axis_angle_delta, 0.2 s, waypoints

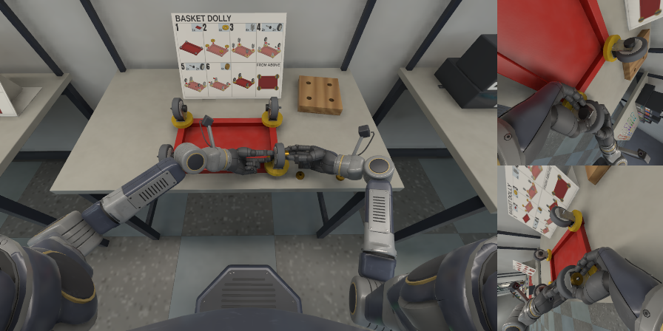R 471 -122 86, -3 100 1, 80 3 -60, 28, tips 14 25 124, 24 68 125, 6 69 125, -10 40 63, -22 39 57. L 469 -60 86, 4 -100 0, -46 -2 89, 30, tips 19 -25 124, 25 -70 126, 5 -70 125, -10 -43 56, -22 -42 51. Base. Head 0 57. Camera 103 0 599, 54 0 -84, 0 -100 0

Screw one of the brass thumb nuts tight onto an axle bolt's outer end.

right position: 0.0 0.0 -0.1; rotation: 0.04 -1.00 0.00 13.5; gripper: 2.8; thumb: 0.0 0.0 0.0; index: 0.0 0.0 0.0; middle: 0.0 0.0 -0.1; ring: 0.0 0.0 0.0; little: 0.1 0.0 0.1
left position: 0.0 -0.1 0.0; rotation: -0.01 1.00 0.00 2.6; thumb: 0.0 0.0 0.0; index: 0.0 -0.1 0.1; middle: 0.0 0.1 0.0; ring: 0.0 0.0 0.0; little: 0.1 0.0 0.0
base: 0.0 0.0 0.0
